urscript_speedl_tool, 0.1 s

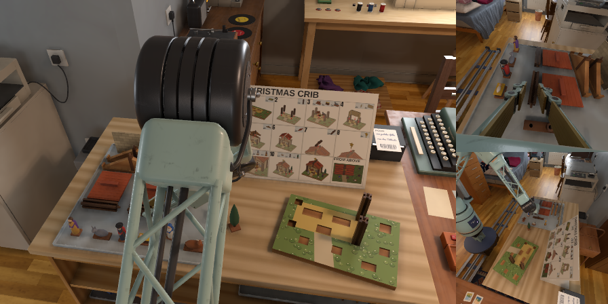R -234 840 692, -70 70 12, 16 0 99, 33. Base. Camera 888, -1 67 74, 100 2 0

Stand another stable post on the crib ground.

speedl(in_tool([0.002, -0.003, 0.052, 0.00, 0.00, 0.00]), a=5)
rq_move(207)
set_base([0.000, 0.000, 0.00])
